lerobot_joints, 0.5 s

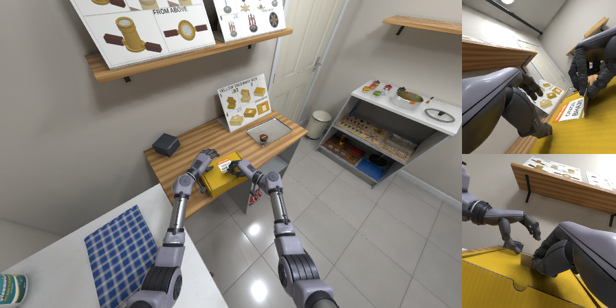R joints 34 -6 60 78 -50 -63, 685 7 105, 31 73 -61, 60 34 72, 0, tips 15 39 124, 21 50 126, 5 50 125, -12 43 56, -28 40 50. L joints 29 -5 74 61 -34 -63, 728 87 128, 66 -40 -64, -55 34 -77, 56, tips 12 -6 124, 23 -77 125, 5 -78 125, -14 -79 122, -35 -79 110. Torso joints 652. Base. Head 0 50. Camera 237 0 766, 64 0 -77, 0 -100 0
{"right_j1.pos": 34.2, "right_j2.pos": -5.5, "right_j3.pos": 59.9, "right_j4.pos": 78.1, "right_j5.pos": -49.9, "right_j6.pos": -62.8, "right_grip.pos": 0, "right_thumb_x.pos": 15.4, "right_thumb_y.pos": 39.4, "right_thumb_z.pos": 124.2, "right_index_x.pos": 20.7, "right_index_y.pos": 50.2, "right_index_z.pos": 125.6, "right_middle_x.pos": 5.0, "right_middle_y.pos": 49.7, "right_middle_z.pos": 124.9, "right_ring_x.pos": -11.8, "right_ring_y.pos": 42.7, "right_ring_z.pos": 55.6, "right_little_x.pos": -27.8, "right_little_y.pos": 40.5, "right_little_z.pos": 50.5, "left_j1.pos": 28.5, "left_j2.pos": -4.6, "left_j3.pos": 73.7, "left_j4.pos": 60.8, "left_j5.pos": -33.6, "left_j6.pos": -62.7, "left_grip.pos": 59, "left_thumb_x.pos": 12.3, "left_thumb_y.pos": -6.3, "left_thumb_z.pos": 124.3, "left_index_x.pos": 23.2, "left_index_y.pos": -77.3, "left_index_z.pos": 125.4, "left_middle_x.pos": 5.0, "left_middle_y.pos": -78.0, "left_middle_z.pos": 125.4, "left_ring_x.pos": -13.6, "left_ring_y.pos": -78.6, "left_ring_z.pos": 121.9, "left_little_x.pos": -34.7, "left_little_y.pos": -78.6, "left_little_z.pos": 109.6, "t1.pos": 651.9, "forward.pos": 0.0, "left.pos": 0.0, "turn_left.pos": 0.0, "pan.pos": 0.1, "tilt.pos": 50.0}

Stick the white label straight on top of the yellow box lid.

{"right_j1.pos": 34.2, "right_j2.pos": -5.5, "right_j3.pos": 59.8, "right_j4.pos": 78.1, "right_j5.pos": -50.0, "right_j6.pos": -62.9, "right_grip.pos": 0, "right_thumb_x.pos": 17.2, "right_thumb_y.pos": 55.2, "right_thumb_z.pos": 118.6, "right_index_x.pos": 19.7, "right_index_y.pos": 42.1, "right_index_z.pos": 122.7, "right_middle_x.pos": 5.0, "right_middle_y.pos": 46.7, "right_middle_z.pos": 123.9, "right_ring_x.pos": -11.7, "right_ring_y.pos": 42.8, "right_ring_z.pos": 55.5, "right_little_x.pos": -27.6, "right_little_y.pos": 40.5, "right_little_z.pos": 50.4, "left_j1.pos": 35.6, "left_j2.pos": -8.1, "left_j3.pos": 61.7, "left_j4.pos": 63.7, "left_j5.pos": -29.7, "left_j6.pos": -69.3, "left_grip.pos": 49, "left_thumb_x.pos": 14.5, "left_thumb_y.pos": -15.7, "left_thumb_z.pos": 124.3, "left_index_x.pos": 23.3, "left_index_y.pos": -76.5, "left_index_z.pos": 125.4, "left_middle_x.pos": 5.0, "left_middle_y.pos": -78.2, "left_middle_z.pos": 125.4, "left_ring_x.pos": -13.8, "left_ring_y.pos": -78.5, "left_ring_z.pos": 121.9, "left_little_x.pos": -34.3, "left_little_y.pos": -78.5, "left_little_z.pos": 109.6, "t1.pos": 652.0, "forward.pos": 0.0, "left.pos": -0.1, "turn_left.pos": 0.0, "pan.pos": 0.1, "tilt.pos": 50.0}
